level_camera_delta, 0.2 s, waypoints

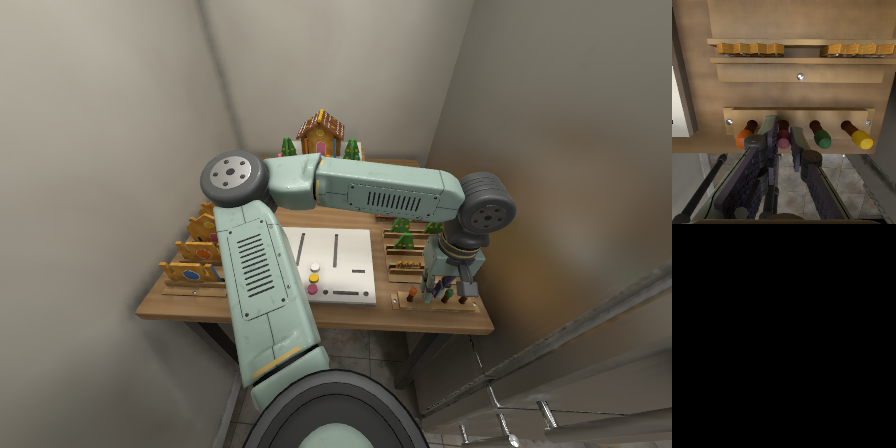R 213 447 262, 0 100 0, 100 0 -4, 13. Base. Head 0 43. Camera 503, 0 68 73, 100 0 0

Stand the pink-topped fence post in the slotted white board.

R496452500500500500496 B500500500
